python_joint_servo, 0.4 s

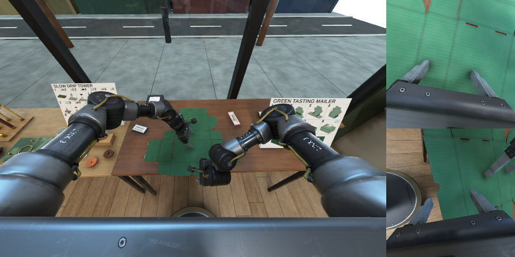R joints 71 10 -121 121 -50 -62 -89, 369 -28 30, 42 31 -85, 90 0 44, 90. L joints 77 9 -116 67 -38 11 -118, 569 14 18, 0 -43 -91, -100 1 0, 100. Torso joints 787. Base. Head 0 52. Camera 123 1 696, 62 0 -79, 0 -100 0
right.servo_j([1.244, 0.176, -2.120, 2.108, -0.864, -1.084, -1.560])
right.gripper.move(0.090)
left.servo_j([1.347, 0.150, -2.022, 1.167, -0.656, 0.190, -2.053])
left.gripper.move(0.100)
torso.move(0.787)
base.move(0.000, 0.000, 0.000)
head.move(0.002, 0.906)

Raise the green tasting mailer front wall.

right.servo_j([1.285, 0.212, -2.087, 2.064, -0.828, -0.956, -1.620])
right.gripper.move(0.082)
left.servo_j([1.335, 0.141, -2.028, 1.145, -0.649, 0.194, -2.061])
